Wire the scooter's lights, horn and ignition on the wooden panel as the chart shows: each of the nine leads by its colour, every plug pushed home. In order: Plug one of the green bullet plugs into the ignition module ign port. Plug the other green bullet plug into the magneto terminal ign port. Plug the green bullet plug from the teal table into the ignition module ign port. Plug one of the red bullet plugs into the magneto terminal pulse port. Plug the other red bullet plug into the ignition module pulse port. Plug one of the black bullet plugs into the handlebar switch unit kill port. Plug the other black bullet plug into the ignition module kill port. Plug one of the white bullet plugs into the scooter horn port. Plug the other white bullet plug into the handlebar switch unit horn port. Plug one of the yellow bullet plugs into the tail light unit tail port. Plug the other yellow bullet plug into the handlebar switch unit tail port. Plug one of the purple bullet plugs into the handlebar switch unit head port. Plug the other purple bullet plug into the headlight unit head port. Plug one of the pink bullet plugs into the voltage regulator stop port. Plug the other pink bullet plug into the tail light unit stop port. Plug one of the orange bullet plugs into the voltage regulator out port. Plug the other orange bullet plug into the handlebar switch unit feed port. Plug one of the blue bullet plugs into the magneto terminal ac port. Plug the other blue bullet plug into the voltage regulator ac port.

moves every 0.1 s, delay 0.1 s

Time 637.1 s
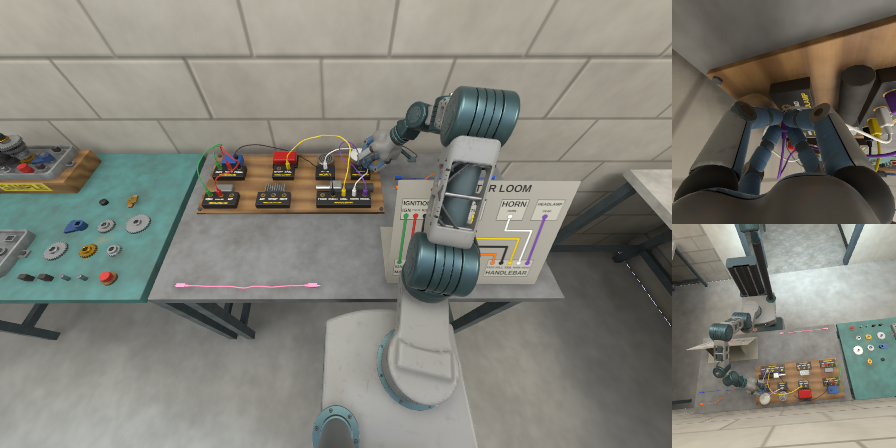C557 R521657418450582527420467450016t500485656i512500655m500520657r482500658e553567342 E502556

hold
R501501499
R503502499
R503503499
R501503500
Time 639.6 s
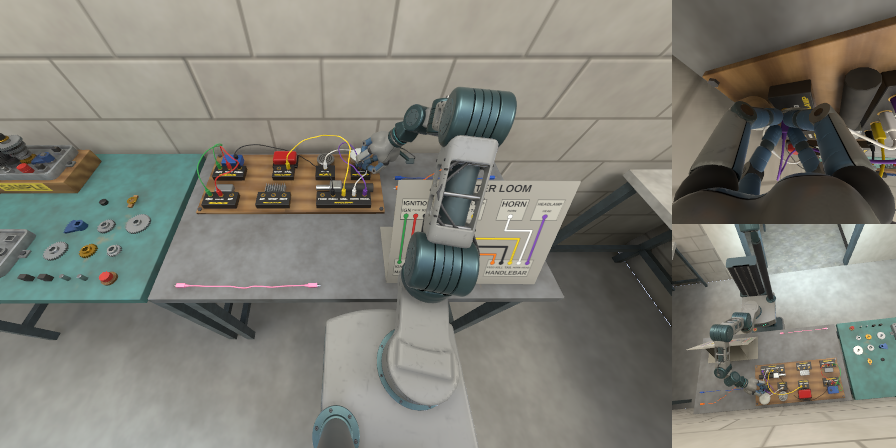C557 R520659418450582527420467450017t500485656i512500655m500520658r482500658e553568343 E502556

hold
R502501499t500505498i493500497m500488495r513500494
R503501499t500511494i484500491m500478489r522500488
Rt500515491i478500486m500471483r529500482
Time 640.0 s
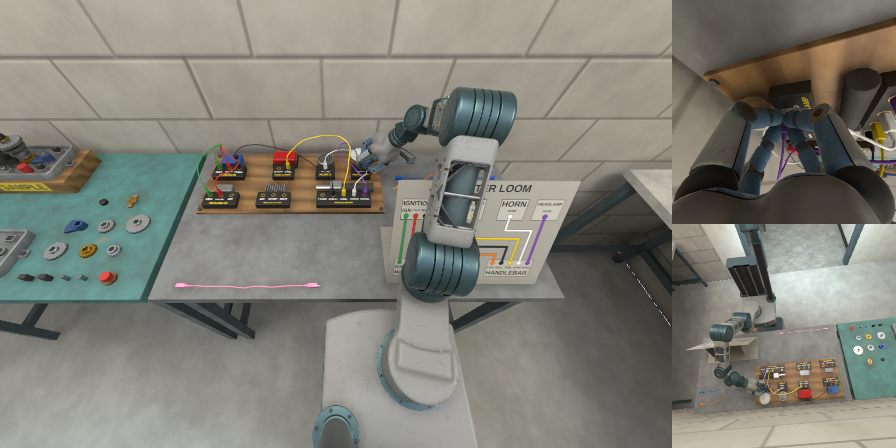C557 R520659418450582527420467450013t500488655i508500654m500519657r484500658e553567343 E502556

R501502500t500512493i482500488m500473484r527500483
R500503500t500510494i485500489m500474485r526500484
R500505500i486500490r525500485
R500508500t500510495i486500491m500475486
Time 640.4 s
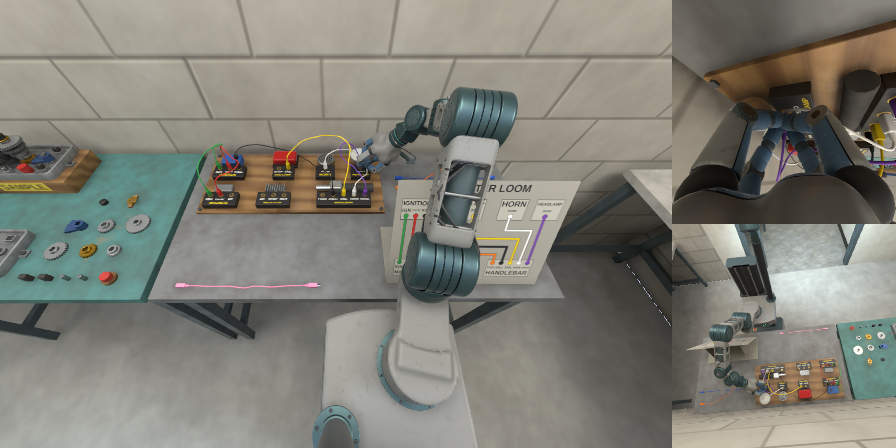C557 R520660418450582527420467450011t500489654i506500653m500519657r485500657e553568344 E502556

R501511500
R501514500i485500490m500474485
R500517500i486500490
Rt500509495i486500491m500475487r524500486
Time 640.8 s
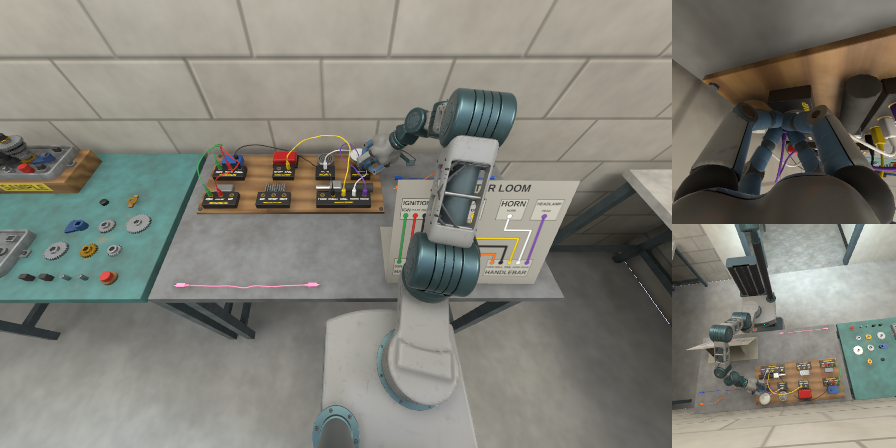C556 R521662419449582527420467450011t500489654i506500653m500519657r485500657e554569345 E502556

R499510500i487500492m500476487r523500487
hold
hold
R500501502500500500500
hold
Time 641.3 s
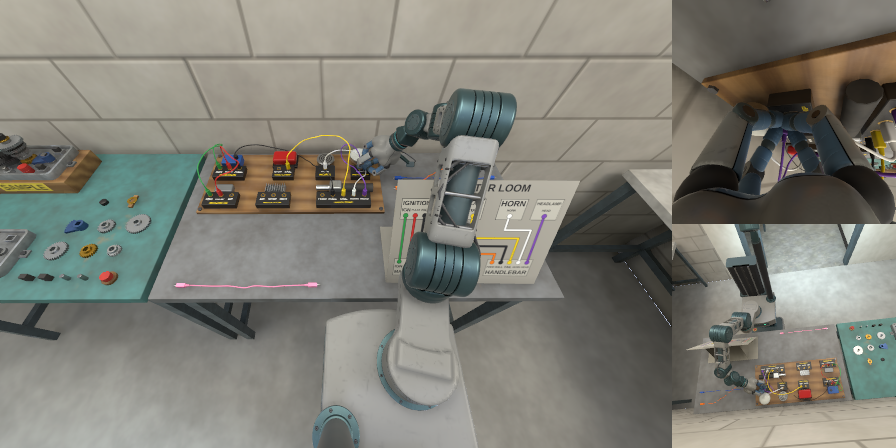C557 R521662418449581528420467449012t500489654i506500653m500519657r485500657e554569345 E502556

hold
R499502501r522500487
R500501501500500500500
hold
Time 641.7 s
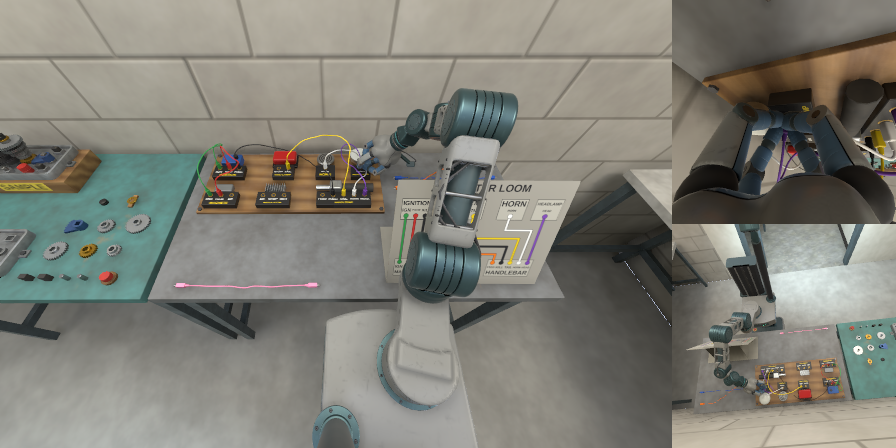C557 R521662418448581528421467449012t500489654i506500653m500519657r485500657e555569344 E502556

hold
hold
hold
R500500500500500500500
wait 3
R499502501t500508496i489500493m500477488r521500488
R499507500498501499500t500501498i498500497m500486492r511500493
R498510500498501498500t500491502i512500503m500499498r497500499
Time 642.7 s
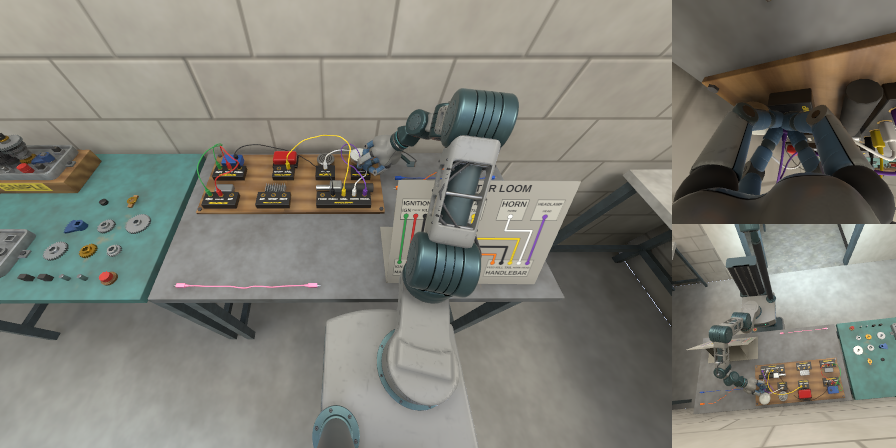C557 R521662418448581528421467449012t500488655i506500653m500519658r485500657e555569345 E502556

R498510500498501498500t500487503i518500504m500506500r490500501
Rt500488503i517500504r489500501
Rt500487504i519500506m500506501r488500503
Rt500485505i522500507r486500504
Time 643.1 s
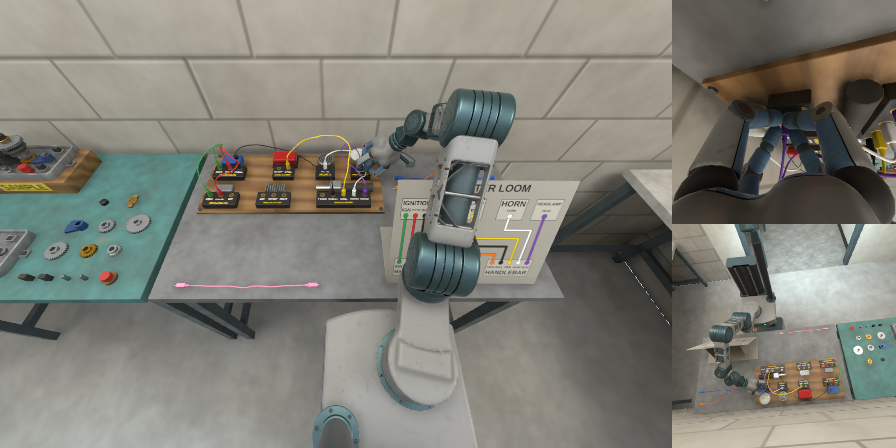C556 R521662419450582527420468450021t500485653i511500651m500524657r483500654e554569345 E502556

Rt500483506i525500508m500501500r484500505
Rt500481507i527500509m500499500r483500506
R500508500t500481507i528500509r487500504
R501508500t500481507i529500509
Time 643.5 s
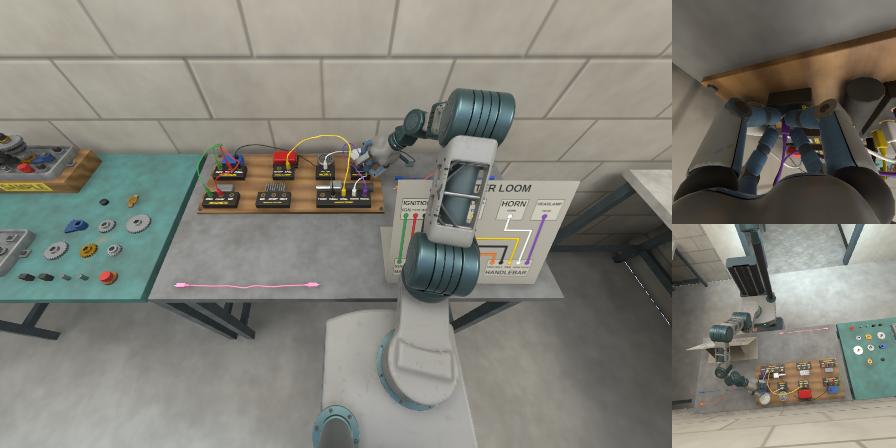C556 R520662419450582527420468450027t500481654i516500652m500526658r472500657e553568345 E502556

R501507501t500480507i530500509
R501505501t500479507i531500509r496500502
R502504501t500479506i532500509r499500501
R502502499i530500508r501500501
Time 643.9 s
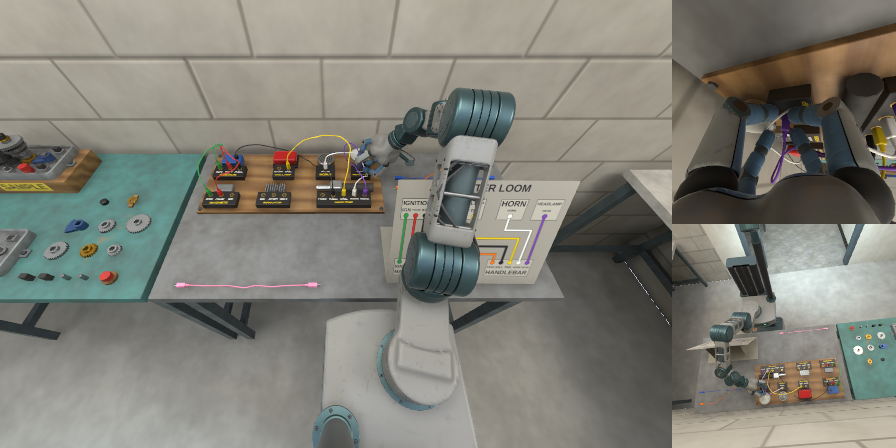C556 R520660419450582527420468450033t500473658i522500655m500526658r468500659e553568344 E502556

R502499499r502500500
R505495498t500491502i526500506r506500498
R513490494t500509498i524500505r506500498
R523485491t500514497i518500503r505500498
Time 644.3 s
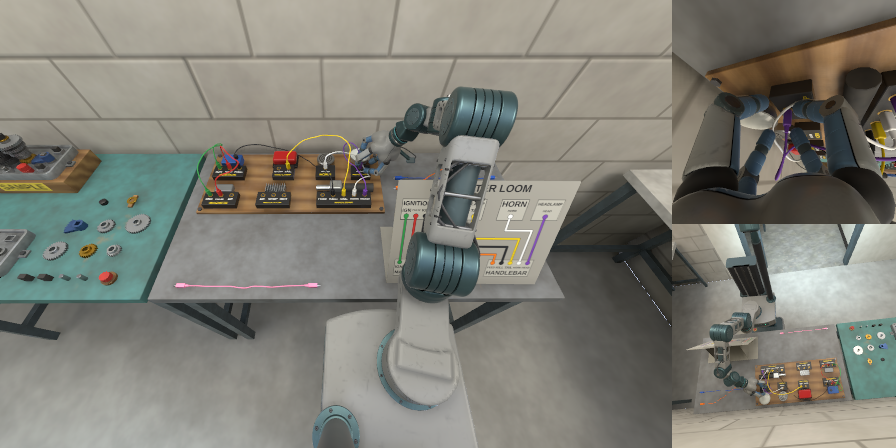C557 R521657418450583527420468450048t500459661i536500661m500526658r471500659e554566342 E502556

R530480489t500513497i509500501
R534475488t500507498i488500498
R537472486i482500497
R534475488i482500495
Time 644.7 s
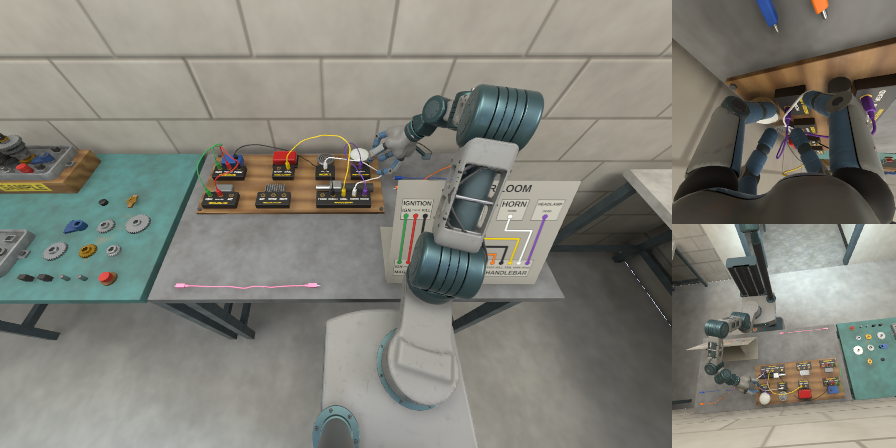C557 R534648413450582527420467450033t500474658i540500662m500526658r474500658e561562335 E502556

R522486494i487500496
R512496499i492500496
Ri494500497
R509499502i495500497
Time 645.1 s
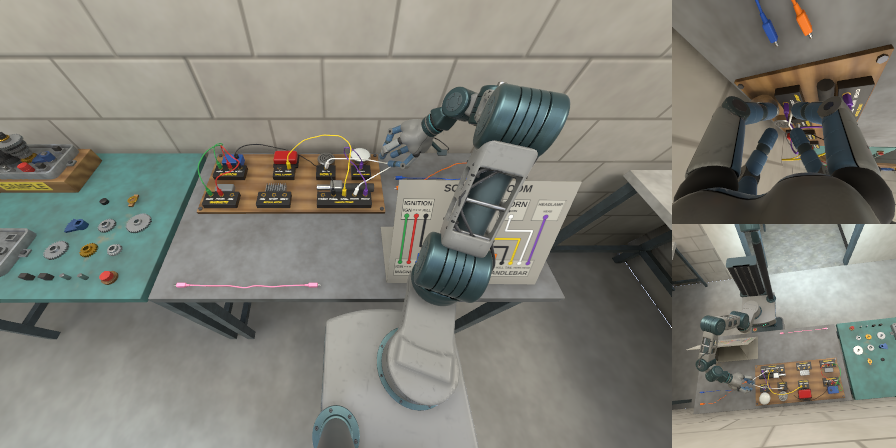C557 R539644410449582526420466450033t500474658i526500658m500526658r474500658e564562333 E502556

R509499502
R509499502
Ri496500498
hold
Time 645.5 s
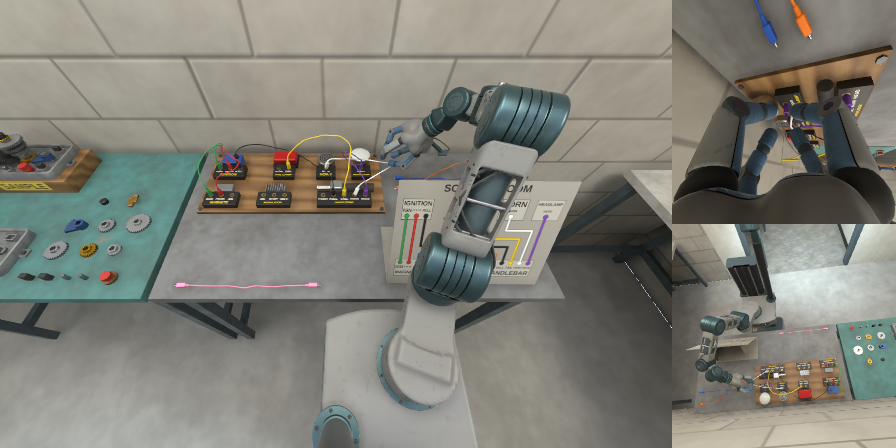C557 R539644410449582526420466450033t500474658i525500657m500526658r474500658e564562333 E502556

hold
R508499502
R507499502
R504498502
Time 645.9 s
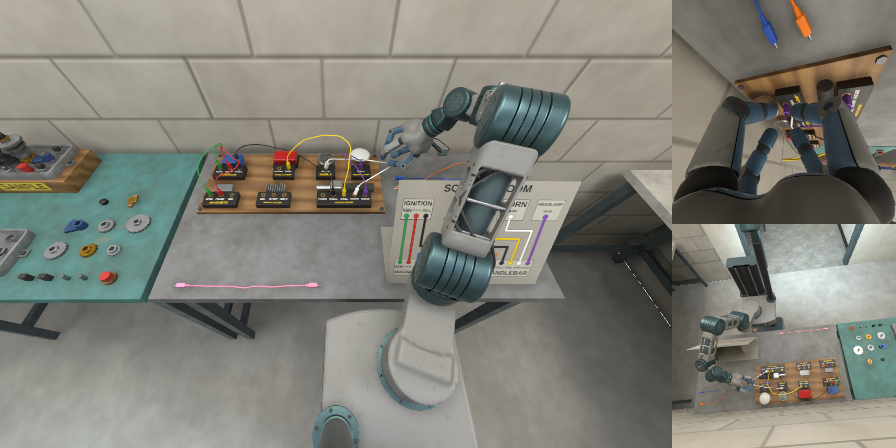C557 R539644410449582526420466450033t500474658i525500657m500526658r474500658e564562333 E502556

R496497501i497500498
R488497500
R481496499
R477497498i499500500
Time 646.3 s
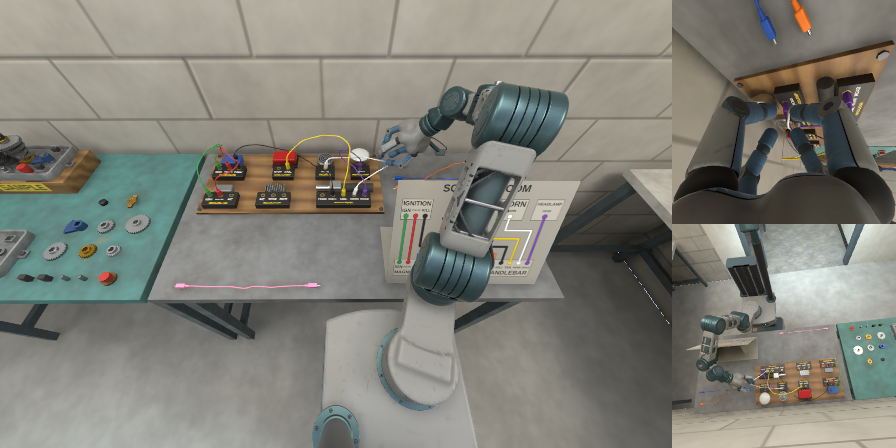C557 R536643410450582527420467451033t500474658i523500656m500526658r474500658e560560332 E502556

R477498498i502500502
R484499498i503500502
R492499499
hold
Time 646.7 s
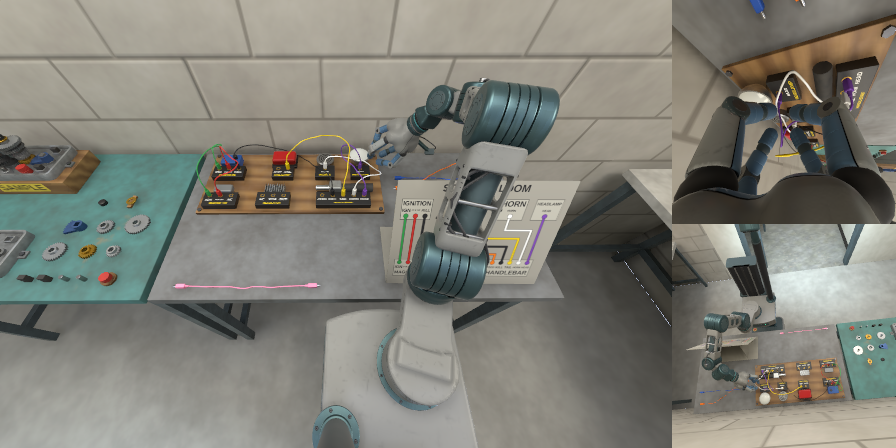C557 R528642409450583526420467450033t500474658i524500657m500526658r474500658e556559331 E502556

hold
hold
R500491500498504498500t500497500i504500500m500503500r498500500
R500481499495509496500
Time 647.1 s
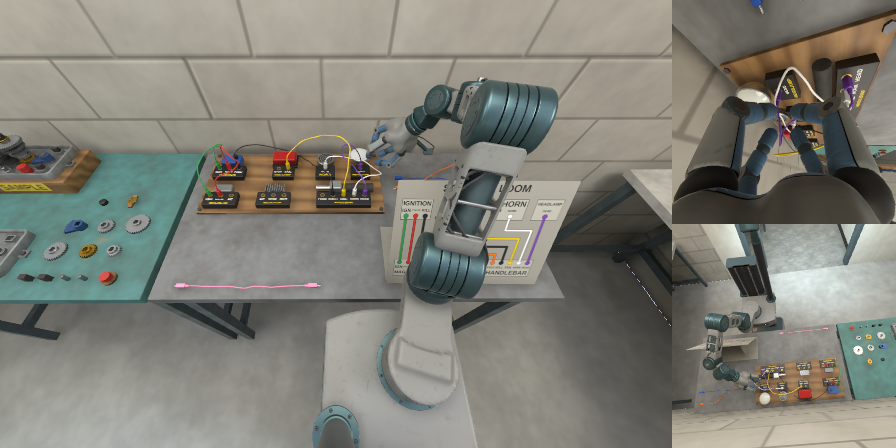C557 R528641409451583527418468452033t500474658i526500658m500526658r474500657e555558330 E502556

R498477497493515494500i503500500
R496479496492519493500
R494481495492520492500r499500500
R493482494492521492500
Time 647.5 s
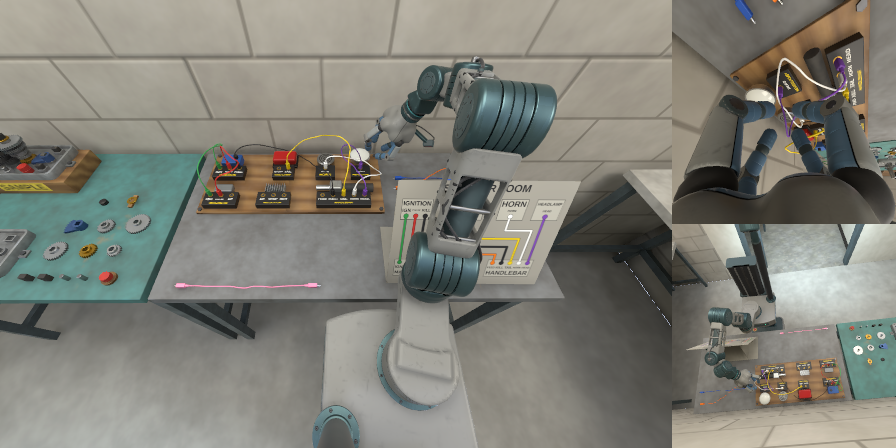C557 R527632408466590528407472478038t500471658i528500658m500528658r472500658e547554323 E502556

R493483492494522492500
R492485490495522492500
R490486488496522492500
R489489487497522492500
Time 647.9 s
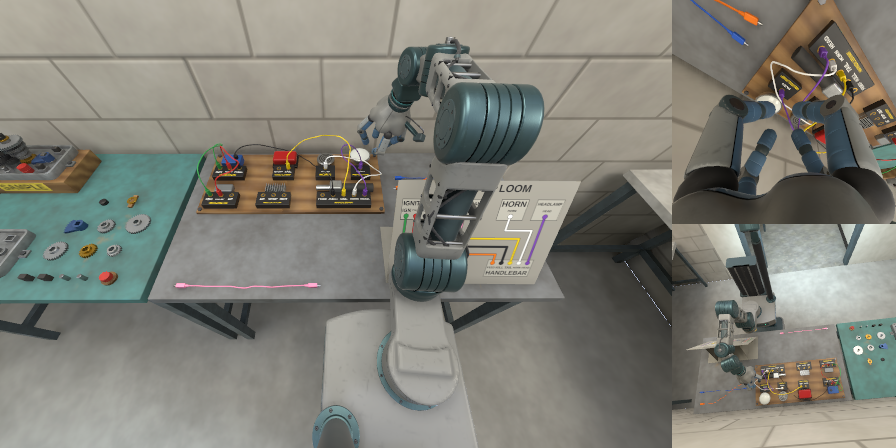C557 R524625404485595528402481511038t500471658i528500658m500528658r472500658e537551315 E502556

R488491485499523492500
R487493483501523493500
R486498481503523494500
R485502480505523494500
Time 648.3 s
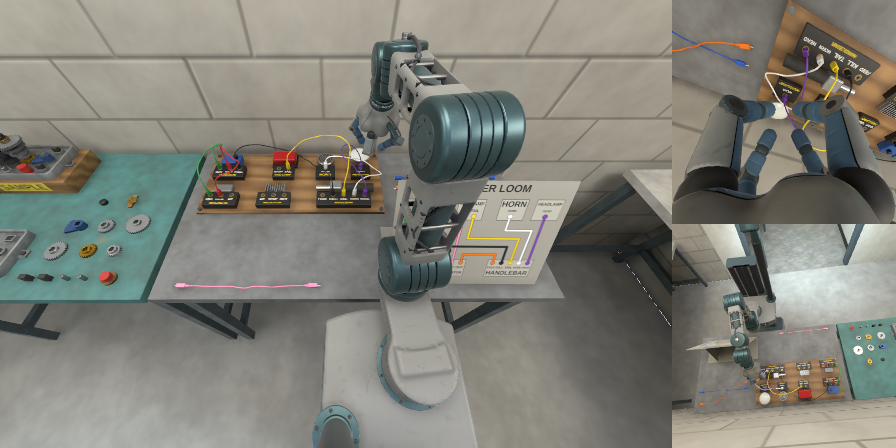C557 R519623397503595531410489542039t500471658i528500658m500528658r471500658e528550306 E502556

R484508478508522496500
R483514476510521498500
R485524476511520501500
R485533477513518504500
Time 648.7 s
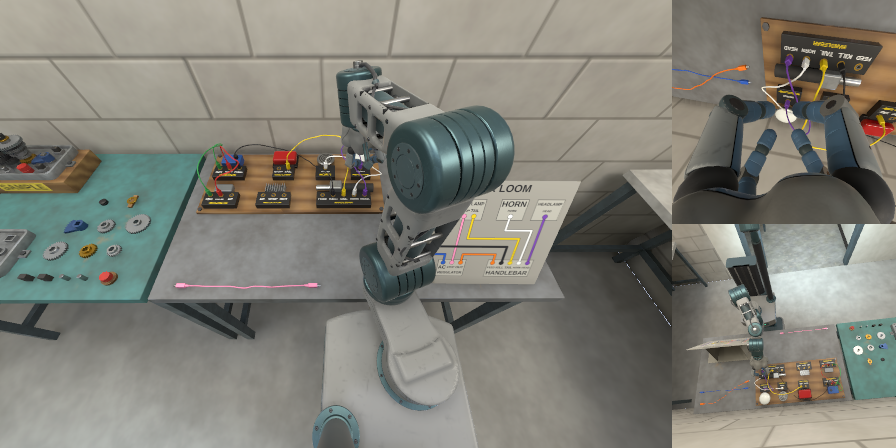C557 R513628388516590541427483566039t500471658i528500658m500528658r471500658e522550296 E502556

R488544481513514508500
R491549485512510511500
R495545491507506509500
R497534495503503506500e485500508
